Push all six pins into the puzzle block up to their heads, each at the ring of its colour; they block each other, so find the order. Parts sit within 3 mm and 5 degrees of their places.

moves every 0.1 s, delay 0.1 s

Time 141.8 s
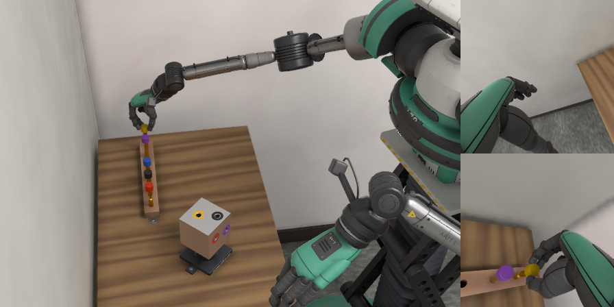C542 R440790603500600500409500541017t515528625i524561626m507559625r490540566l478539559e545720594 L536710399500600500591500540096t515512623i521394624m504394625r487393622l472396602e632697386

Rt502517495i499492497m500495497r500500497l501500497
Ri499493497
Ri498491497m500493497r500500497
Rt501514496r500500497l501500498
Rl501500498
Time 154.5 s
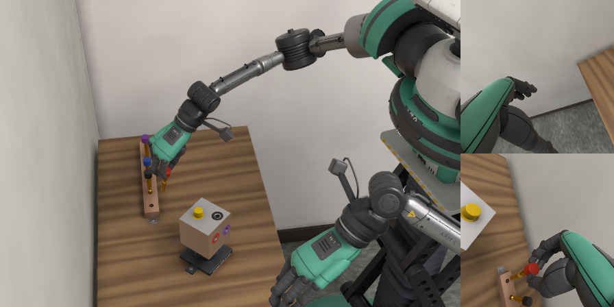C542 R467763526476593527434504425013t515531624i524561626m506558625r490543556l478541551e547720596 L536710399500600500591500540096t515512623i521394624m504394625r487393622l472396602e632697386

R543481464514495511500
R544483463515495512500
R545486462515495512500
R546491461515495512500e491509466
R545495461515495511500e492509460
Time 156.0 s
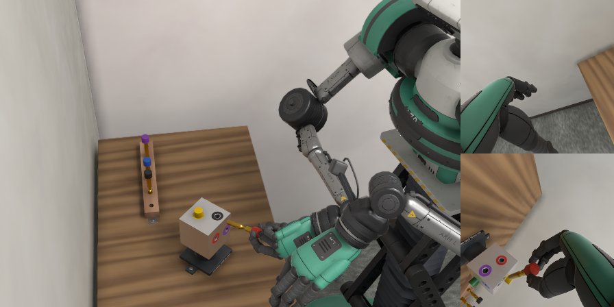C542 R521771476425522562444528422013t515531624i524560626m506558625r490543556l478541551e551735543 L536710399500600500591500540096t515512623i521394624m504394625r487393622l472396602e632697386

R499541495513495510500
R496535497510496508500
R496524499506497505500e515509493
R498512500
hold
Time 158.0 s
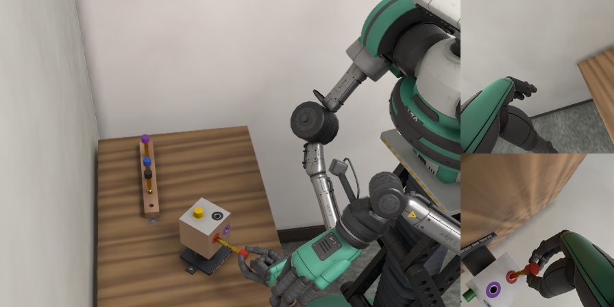C542 R512787479417496556446534423013t515531624i524560626m506558625r490543556l478541551e554737543 L536710399500600500591500540096t515512623i521394624m504394625r487393622l472396602e632697386

R480500516
R479500515
R479500515
R480500514
R482500513501500500500t503518494i497486495
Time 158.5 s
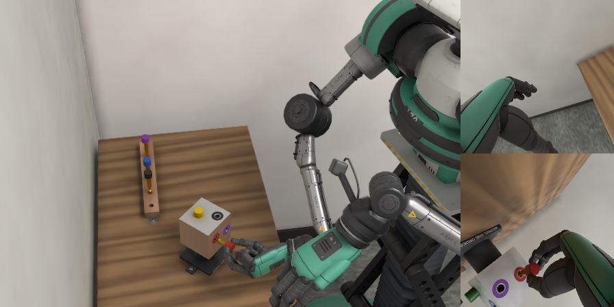C542 R503788486418496556446534423013t515531624i524560626m506558625r490543556l478541551e551736549 L536710399500600500591500540096t515512623i521394624m504394625r487393622l472396602e632697386

R484499512
R487499510
R489500508
hold
hold
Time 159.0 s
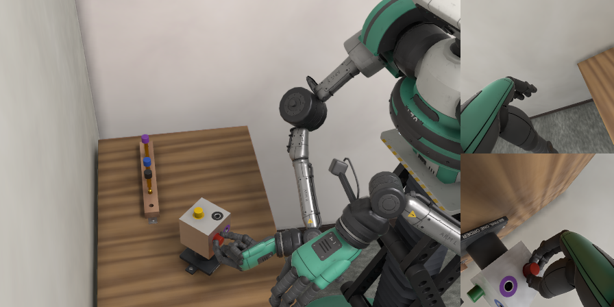C542 R498788489417496556446534423013t515531624i523560625m506557624r490543556l478541551e549735552 L536710399500600500591500540096t515512623i521394624m504394625r487393622l472396602e632697386

hold
hold
R498500502t502514496i498490496m500497499
R500499500t501505499i499497499m500499500
R500499500t500499500i500501500m500501500
Rt500499500i500501500
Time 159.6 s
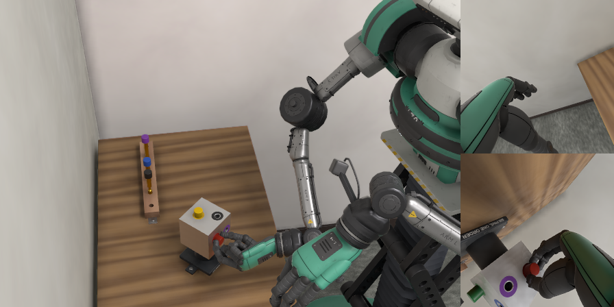C542 R498788489418496556446534423015t516530624i523561626m506558625r490543556l478541551e549735551 L536710399500600500592500540096t515512623i521394624m504394625r487393622l472396602e632697386

Rt500498500i500501500m500502500
Rt500498500i500502500m500503500
Rt500494500i500506500m500508500r500499501l500499501
Rt500496500m500508500r500500503l501498503
Rt500499500r500498506l500498505
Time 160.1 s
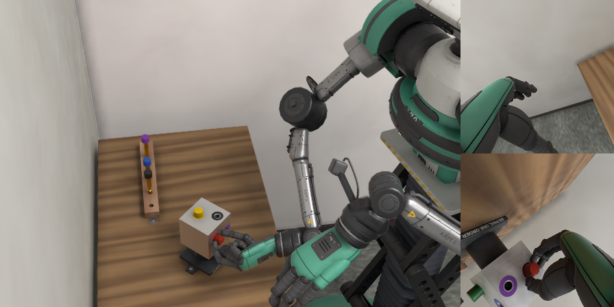C542 R498787489418496556446534423027t515524624i523567626m506566625r490542557l478540552e549735551 L536710399500600500591500540096t515512623i521394624m504394625r487393622l472396602e632697386

Rr500499503
R502500499t500498500i500502500m500503501r500497504l500500502e498498498
R505500497t500498500r500498504l501500502
R509500494m500502500
R513500491l500500502
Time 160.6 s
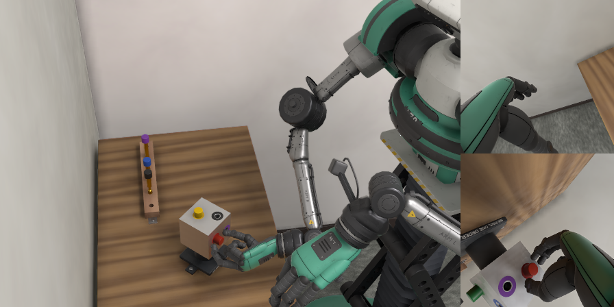C542 R499787488418496556446534423032t515523624i523570626m506570626r490539564l479539557e549735550 L536710399500600500591500540096t515512623i521394624m504394625r487393622l472396602e632697386

R515496490498501500500r500501501l500500502
R515490493495503499500r500501501
R512483497491506498500
R509478501487510498500
R506475505485512498500
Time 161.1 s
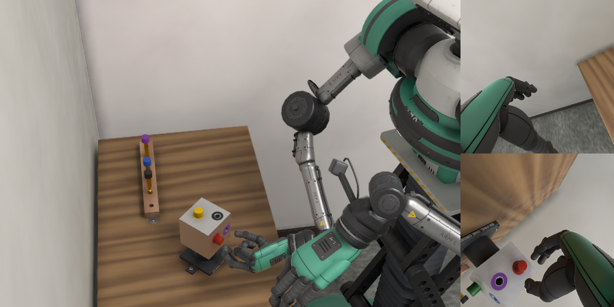C542 R506782485422504563440527424032t515523624i523570626m506570625r490540566l478539559e550736549 L536710399500600500591500540096t515512623i521394624m504394625r487393622l472396602e632697386

R504473509484512498500
R500473512484512498500
R497474515483512498500e493495513
R493477519483512498500e492494516
R488480523484512498500
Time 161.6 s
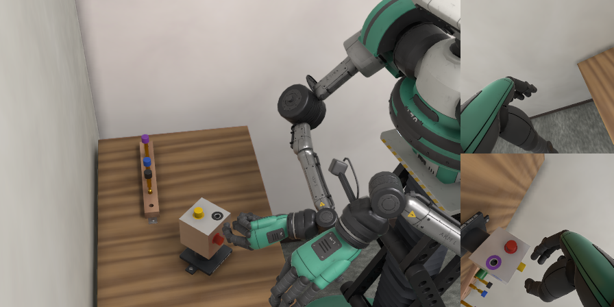C542 R506770492437527573426508433032t515523624i523570626m506570625r490540566l478539559e547734555 L536710399500600500591500540096t515512623i521394624m504394625r487393622l472396602e632697386

R483485527484512497500
R480489530484512497500
R477492532484512498500
R475494534484512498500
R472497535484512498500
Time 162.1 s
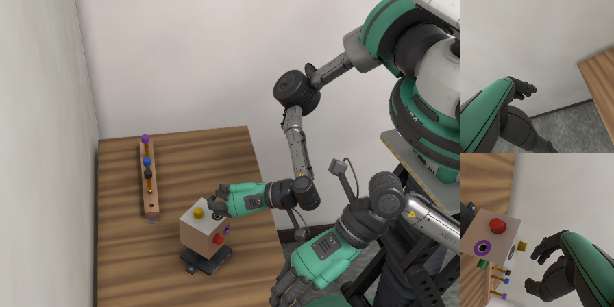C542 R497765508454551573414495450032t515523624i523570626m506570625r490540566l478539559e546733568 L536710399500600500591500540096t515512623i521394624m504394625r487393622l472396602e632697386

R470500535483512497500e500494529
R469503536483512497500e501493528
R468504537484512498500e502494527
R467506537484511498500e504494525
R467507537484511498500e504494523
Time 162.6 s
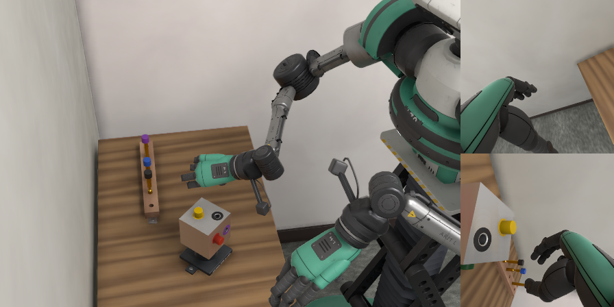C542 R482768526471572563405487472032t515523624i523570626m506570625r490540566l478539559e547730582 L536710399500600500591500540096t515512623i521394624m504394625r487393622l472396602e632697386

R467507537483511498500
R466509537483512498500
R466509536483512497500
R467510535484512497500
R468510534484511498500
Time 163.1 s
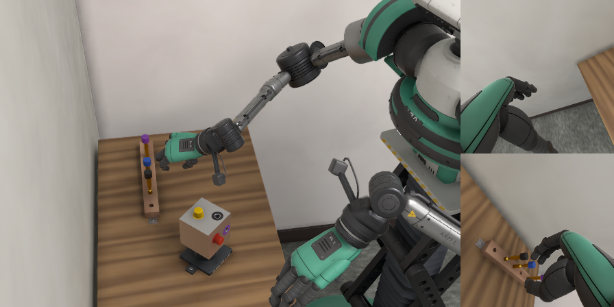C542 R467772542485588545401486494032t515523624i523570626m506570625r490540566l478539559e549728590 L536710399500600500591500540096t515512623i521394624m504394625r487393622l472396602e632697386

R470510534484511498500
R471509532483512498500
R473509530483512498500e497495503
R475509527483512498500
R477508525484511498500
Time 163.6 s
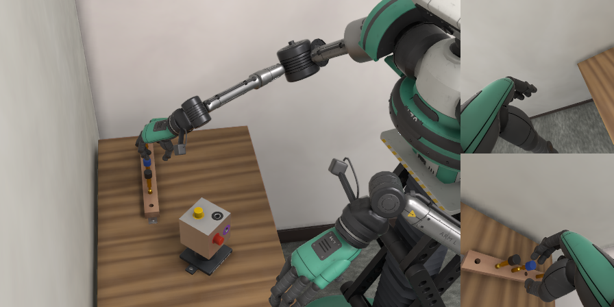C542 R451778559497598517402493520032t515523624i523570626m506570625r490540566l478539559e548725592 L536710399500600500591500540096t515512623i521394624m504394625r487393622l472396602e632697386

R481507521486510498500
R485506517489508499500
R491505511492506500500
R496502506
hold
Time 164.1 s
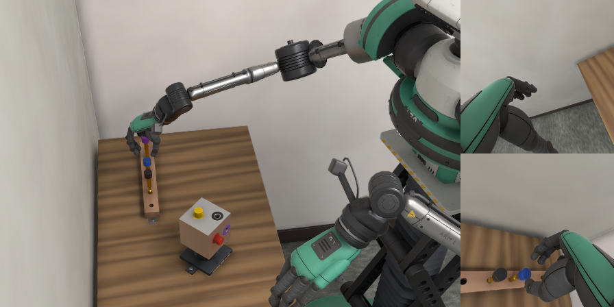C542 R445781565500600500406500533032t515523624i523570626m506570625r490540566l478539559e547725591 L536710399500600500591500540096t515512623i521394624m504394625r487393622l472396602e632697386

hold
hold
R501504500
R501509500
R502513500
R501514501t500503500i500496499m500498500
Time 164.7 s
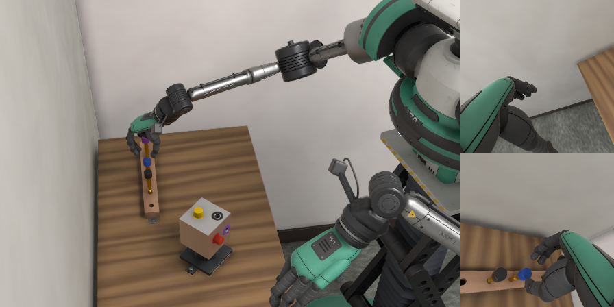C542 R445784566500600500406500533032t515523624i523570626m506570625r490540566l478539559e547726590 L536710399500600500591500540096t515512623i521394624m504394625r487393622l472396602e632697386

R501514501t500505500i500494499m500495500
R501512500
R500508500t500504500i500496500m500495500
R500505500t500504500i500497500m500495500
R500502500t500504500i500497500m500495500
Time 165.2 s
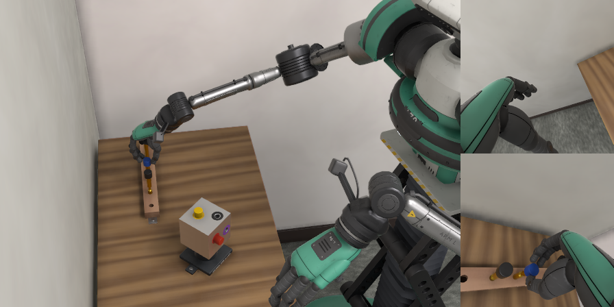C542 R446790566500600500406500533020t515529624i524564625m506564625r490540566l478539559e547727589 L536710399500600500591500540096t515512623i521394624m504394625r487393622l472396602e632697386

Rt500504500i500496500m500495500
Rt500499500i500501500m500495500
Rt500504499i500499500m500499499
Rt501513497i499496499m500497498r500500498l501500498
Rt501517495i499494498m500495497r500500497
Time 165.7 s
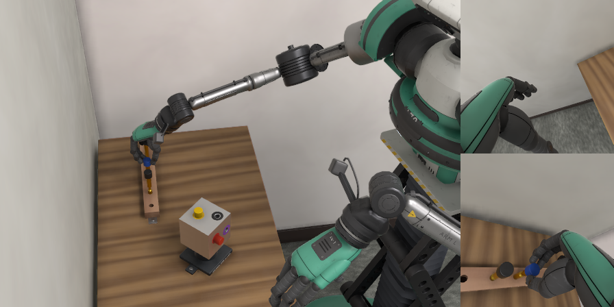C542 R446790566499600500406500533016t515530625i524562625m506560625r490540566l478539559e547727589 L536710399500600500591500540096t515512623i521394624m504394625r487393622l472396602e632697386

Rt501514496r500500497l501500497
Rt501514496i499492498m499492497r500500497
R500500500t501513496r500500497l501500498
R500498500r500500497l500500498
R500495500
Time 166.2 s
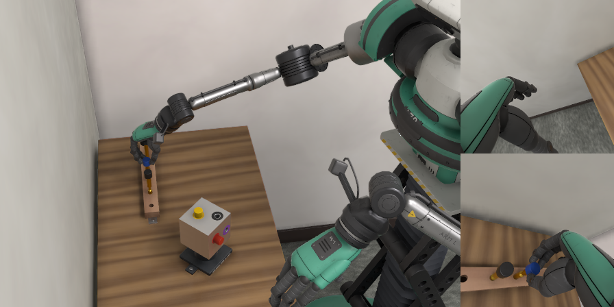C542 R446790566500600500406500533014t515532624i524562625m506560625r490540561l479539555e547727589 L536710399500600500591500540096t515512623i521394624m504394625r487393622l472396602e632697386

R500490500t501515495m500493497r500501497l500500498
R500484500
R500480500r500501498l500501498
R500477500t501516495i498491497m500492497r499501498
R503478501498501499500t501518494m500491496l500501499
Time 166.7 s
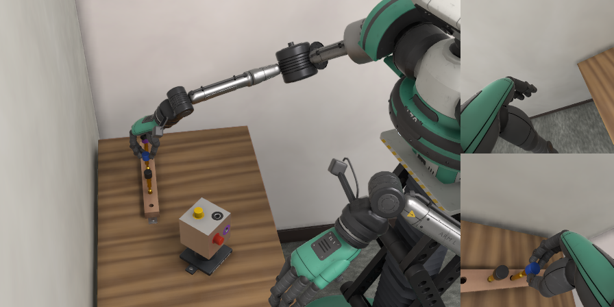C542 R446782566499600500406499533014t515532624i524562626m506560625r490541557l479540552e547725591 L536710399500600500591500540096t515512623i521394624m504394625r487393622l472396602e632697386

R508481503495503499500t501519493i498490496r500501499l500501499
R515486504491505499500r500502499l500501499
R520489504487508499500l500501499e515497525
R523492503484510499500
R525495502483511499500
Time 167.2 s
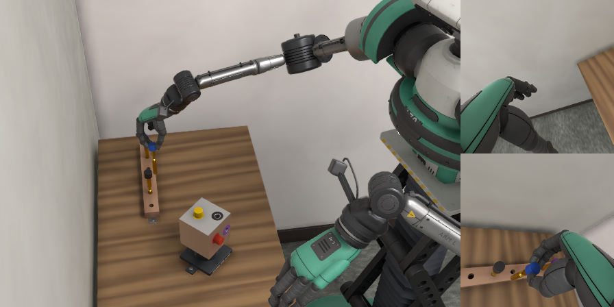C542 R453775566499599483410507543014t515532624i523562625m506560625r490543556l478542551e553724601 L536710399500600500592500540096t515512623i521394624m504394625r487393622l472396602e632697386

R526498499482510499500
R527500497482510499500
R528501496483510498500
R530502495483510498500
R530503493483511498500
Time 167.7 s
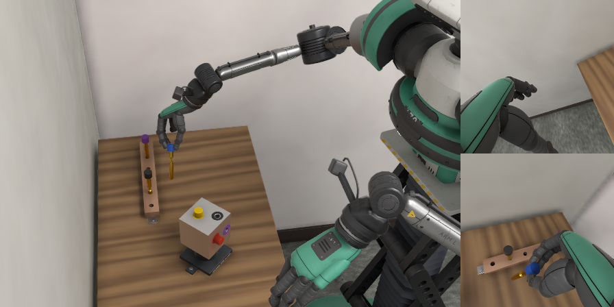C542 R466775564495589455419523554014t515532624i523562625m506560625r490543556l478542551e565724612 L536710399500600500591500540096t515512623i521394624m504394625r487393622l472396602e632697386

R531504492483511499500
R531505491483510499500
R532506491483510499500
R531507490483510499500
R531507489483510499500
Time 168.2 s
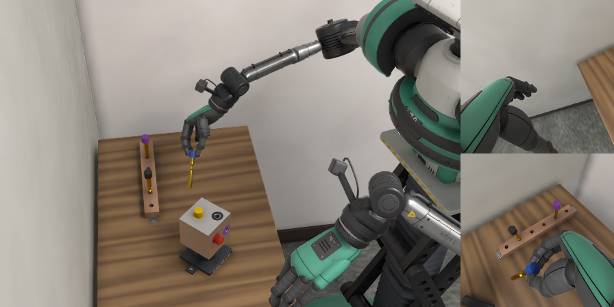C542 R482777558485572433430540559014t515532624i523562625m506560625r490543556l478542551e580725619 L536710399500600500591500540096t515512623i521394624m504394625r487393622l472396602e632697386

R531507488482510499500
R531507487482510499500
R530508487483510499500
R529508486483510499500
R528507486483511499500e538514489
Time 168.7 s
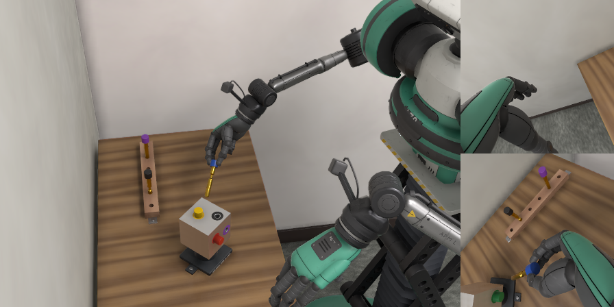C542 R497780551473550418441559555014t515532624i523562625m506560625r490543556l478542551e599733617 L536710399500600500591500540096t515512623i521394624m504394625r487393622l472396602e632697386

R527507486483511499500
R526508484483510499500
R524508483483510499500
R522508483483510499500
R520507483482510499500
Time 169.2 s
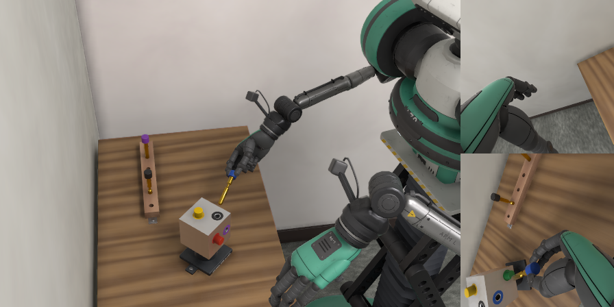C542 R509783543457525413451575546014t515532624i523562625m506560625r490543556l478542551e618739608 L536710399500600500591500540096t515512623i521394624m504394625r487393622l472396602e632697386

R518507483482510499500
R515507483483510500500
R513506485485509500500
R510504487488507499500
R507503492492505499500
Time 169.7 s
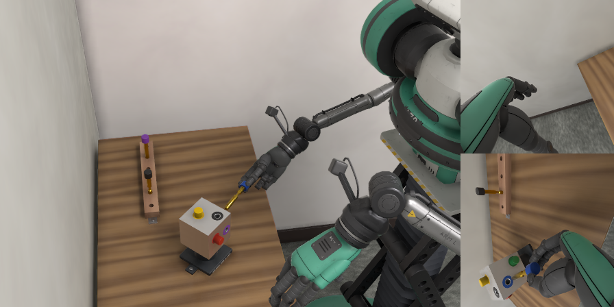C542 R516786535443502418458585531014t515532624i523562625m506560625r490543556l478542551e629743597 L536710399500600500591500540096t515512623i521394624m504394625r487393622l472396602e632697386

R503501496
hold
hold
hold
R499499498
R498499496501501500500
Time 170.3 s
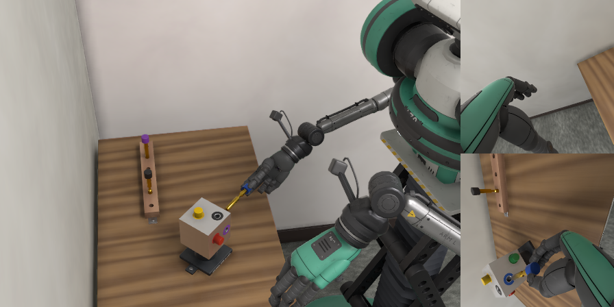C542 R516786534442500419459587529014t515532624i523562625m506560625r490543556l478542551e631743595 L536710399500600500591500540096t515512623i521394624m504394625r487393622l472396602e632697386

R497499493501502499500e502505487
R496498492501502499500e500505488
R495498491t503519494m499490496e497505491
R495499491500501500500e496506493
R495499491500501500500e495506495
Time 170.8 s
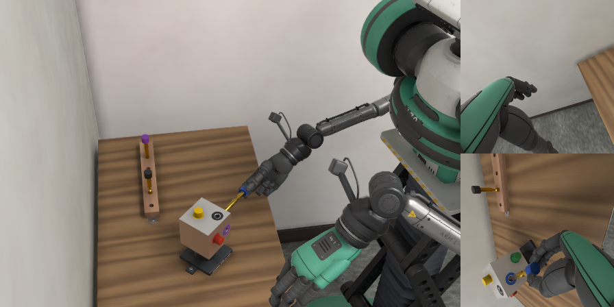C542 R515786531440502420461587531014t515532624i523562625m506560625r490543556l478542551e630746590 L536710399500600500591500540096t515512623i521394624m504394625r487393622l472396602e632697386

R494499492e493505497
R493499491e490505498
R491500488e489506495
R489500484e487508493
R487499482e484508493
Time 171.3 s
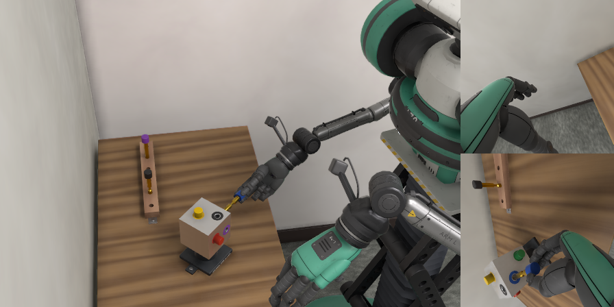C542 R511786526439502421461587532013t516532624i523562625m506559625r490543556l478542551e625749587 L536710400500600500591500540096t515512623i521394624m504394625r487393622l472396602e632697386

R486499480e482508494
R486499480t501519494m500491496e481508493
R486500481e484509489
R487500482e487508486
R489499484
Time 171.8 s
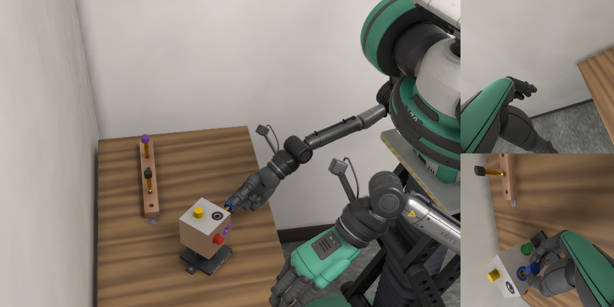C542 R504786517439502421461587532013t515532624i523562625m506559625r490543556l478542551e617753583 L536710400500600500591500540096t515512623i521394624m504394625r487393622l472396602e632697386

R490499486
R492500489
R494500491
hold
R497499495
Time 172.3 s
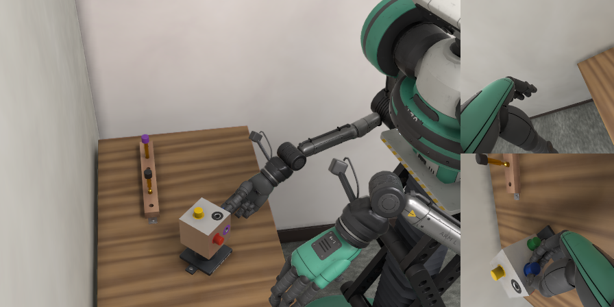C542 R501786512439502421461587532013t515532624i523561625m506559625r490543556l478542551e614755579 L536710400500600500592500540096t515512623i521394624m504394625r487393622l472396602e632697386

hold
hold
R499500498t500510497i500495499m500496498
R500500500t499500500i500500501m500499500
R500500501t500499500i500501500m500501500
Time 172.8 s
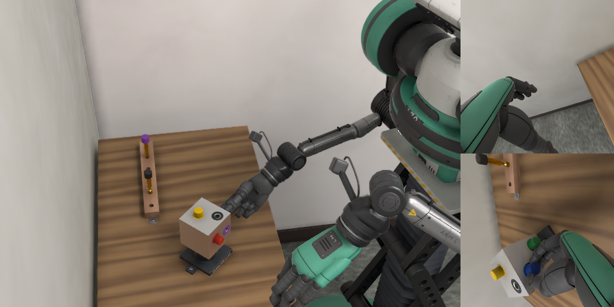C542 R501786512439502421461587532014t515532624i524562625m506560625r490543556l478542551e615755579 L536710400500600500591500540096t515512623i521394624m504394625r487393622l472396602e632697386

Rt500498500i499501499m500501500
Rt500498500i500502499m500502500
Rt500498500i500503500m500503500
Rt500496500i500506501m500507500r500498504l500499503
Ri500504501
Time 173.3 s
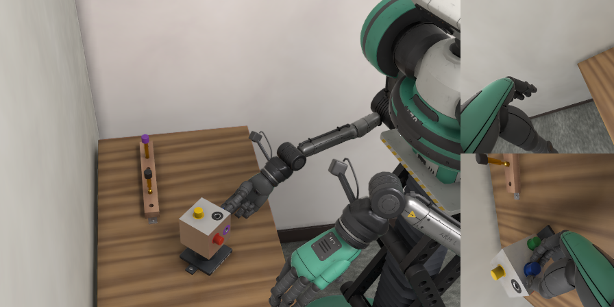C542 R501786512439502421461587532021t515528625i524566625m506563625r490543556l478542551e615755579 L536710399500600500591500540096t515512623i521394624m504394625r487393622l472396602e632697386

Ri500501500r500498507l501498506
Rl501499504
R501501501m501500500r500500504l500500503
Rr500500502l500500502
Rr500500502
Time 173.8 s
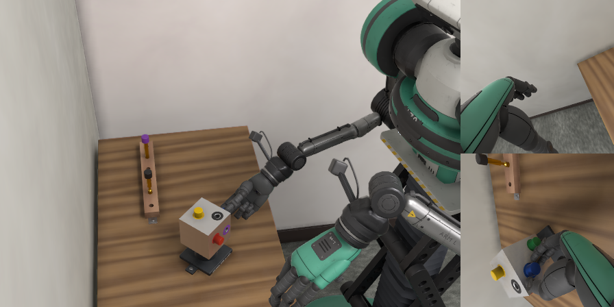C542 R501786513439502421461587532028t515526625i523568625m506568625r490541564l478540557e615755579 L536710399500600500591500540096t515512623i521394624m504394625r487393622l472396602e632697386

R500499500
Rl501500501
R501499501t500497500i500503500m500503500
R503500504
R506500509
R509500513
R509499516502499500500
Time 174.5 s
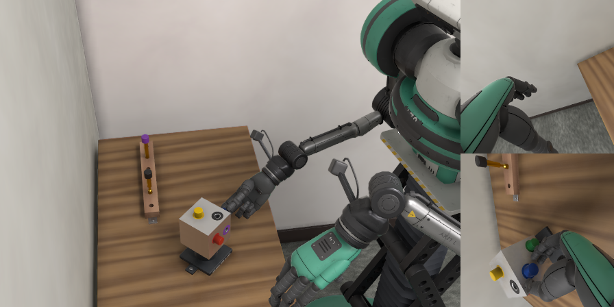C542 R503786515439502421461587532033t515523625i523571625m507571625r490541566l479540559e617753582 L536710399500600500591500540096t515512623i521394624m504394625r487393622l472396602e632697386

R504498517505497500500
R498497518510494500500e488493528
R492496517514491500500e478492531
R488495517517490500500e471491531
R484494517518489500500
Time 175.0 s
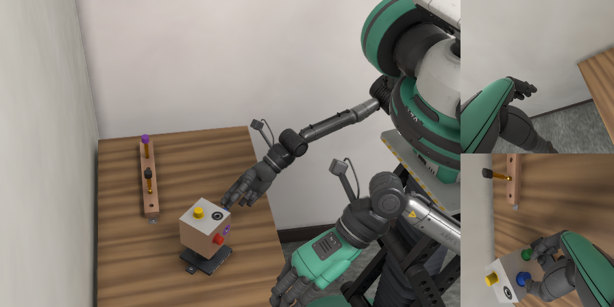C542 R503785522445512417459582539033t515523625i523571625m507571625r490541566l479540559e614750592 L536710399500600500591500540096t515512623i521394624m504394625r487393622l472396602e632697386

R482494517518489499500
R479493516518489499500
R477492515518490500500
R476492515518490500500
R475493514518489500500
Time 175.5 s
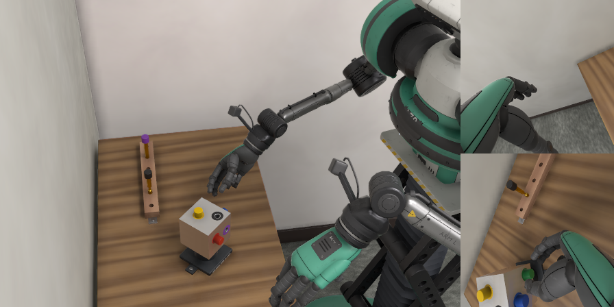C542 R493783531463541417449566556033t515523625i523571625m507571625r490541566l479540559e592743606 L536710399500600500591500540096t515512623i521394624m504394625r487393622l472396602e632697386

R473493514518489500500
R472493514518489500500
R472493514518490499500
R472493514519490499500
R472493513518489500500
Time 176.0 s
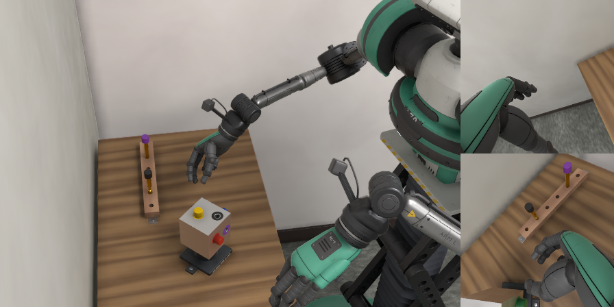C542 R480780539478566428439548563033t515523625i523571625m507571625r490541566l479540559e574736607 L536710399500600500591500540096t515512623i521394624m504394625r487393622l472396602e632697386

R471493512518489500500
R472494511518489500500
R472495511518490500500
R473496510518490500500
R473497509518490500500
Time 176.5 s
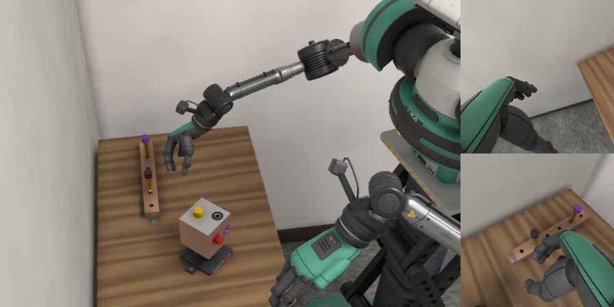C542 R466778546490586450427528562033t515523625i523571625m507571625r490541566l479540559e560731601 L536710399500600500591500540096t515512623i521394624m504394625r487393622l472396602e632697386

R474497509519489500500
R476499508519489500500
R477500507518490500500
R479503505518490500500
R481504504518490500500
